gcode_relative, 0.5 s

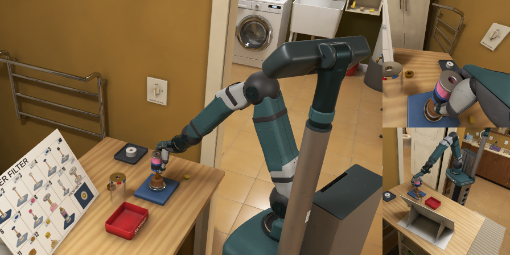R 589 74 119, 11 32 -94, 94 -33 0, 43, tips 14 16 124, 22 75 126, 4 74 125. Base. Camera -398 858 1020, 62 -60 -50, -67 -74 5

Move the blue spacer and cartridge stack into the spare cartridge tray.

G91 G1 X2.6 Y-0.7 Z63.9 A0.0 B0.0 C0.0 S28.5
